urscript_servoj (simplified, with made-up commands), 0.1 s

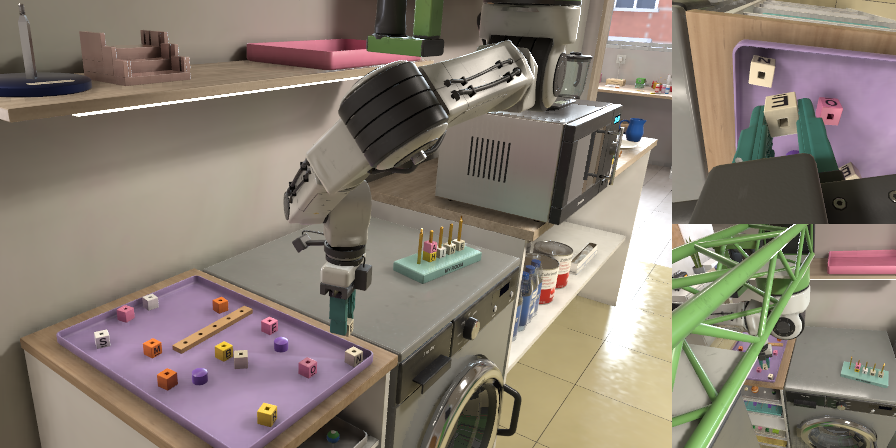R joints -99 90 131 125 -64 -57 126, 507 199 93, 0 0 -100, -36 93 0, 23. Torso joints 579. Base. Camera -88 896 624, 62 -70 -35, -74 -67 3
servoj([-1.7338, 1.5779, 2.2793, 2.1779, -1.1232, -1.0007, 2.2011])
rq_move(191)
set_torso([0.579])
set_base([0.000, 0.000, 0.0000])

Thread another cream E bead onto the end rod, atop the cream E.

servoj([-1.6346, 1.5112, 2.2345, 2.2678, -1.0611, -1.1211, 2.0467])
rq_move(216)
set_base([0.000, 0.000, 0.0002])
